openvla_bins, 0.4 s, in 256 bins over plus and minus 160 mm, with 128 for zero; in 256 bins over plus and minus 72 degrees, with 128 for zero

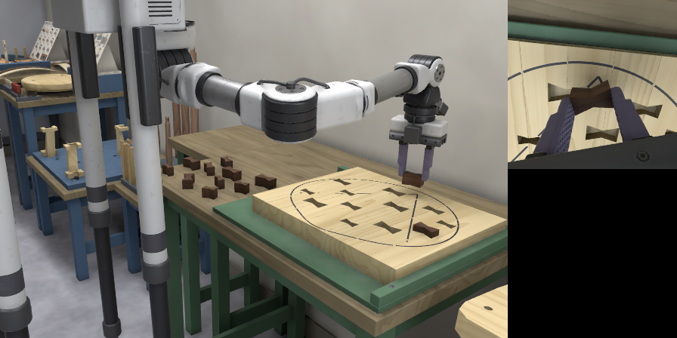R 355 8 1148, 0 95 33, 82 19 -54, 41. Base. Camera 485, 0 -95 -33

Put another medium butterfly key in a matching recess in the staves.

136 149 69 128 155 137 72 128 128 128
